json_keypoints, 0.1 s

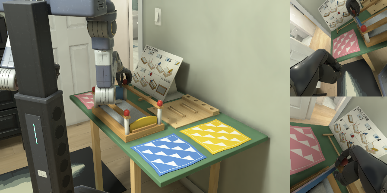R 460 -102 142, 8 0 -100, 100 -1 8, 27, tips 12 29 122, 21 53 120, 3 89 126, -14 67 120, -28 75 109. L 244 207 201, 0 0 -100, -94 34 0, 0, tips 12 -41 123, 22 -49 125, 3 -50 125, -13 -51 121, -28 -53 109. Base. Camera -1047 -839 783, 86 33 -40, 36 -93 0
{"right": {"points": [449.9, -101.6, 261.6, 436.2, -101.5, 140.1, 483.1, -102.0, 143.9], "thumb": [11.8, 28.8, 122.0], "index": [20.9, 52.7, 120.1], "middle": [2.8, 88.8, 126.4], "ring": [-13.8, 67.1, 119.7], "little": [-28.1, 75.4, 109.3]}, "left": {"points": [244.0, 207.4, 321.0, 234.9, 210.3, 201.0, 253.7, 203.5, 201.0], "thumb": [12.4, -41.4, 122.6], "index": [21.7, -48.8, 125.1], "middle": [3.4, -49.9, 125.3], "ring": [-12.8, -50.8, 121.5], "little": [-27.8, -52.9, 108.9]}, "base": [0.0, 0.0, 0.000]}

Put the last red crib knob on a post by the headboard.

{"right": {"points": [454.7, -105.8, 255.6, 421.6, -104.6, 132.9, 505.1, -106.2, 138.9], "thumb": [14.6, 14.4, 124.2], "index": [20.4, 98.3, 122.9], "middle": [4.7, 91.1, 123.4], "ring": [-12.2, 89.1, 120.3], "little": [-27.3, 82.6, 109.2]}, "left": {"points": [245.1, 206.8, 320.6, 235.6, 210.0, 200.6, 254.8, 203.0, 200.7], "thumb": [12.6, -43.7, 121.7], "index": [22.1, -51.5, 125.0], "middle": [3.5, -49.2, 125.0], "ring": [-12.8, -51.3, 121.5], "little": [-27.7, -52.8, 108.9]}, "base": [-0.3, 0.0, 0.000]}
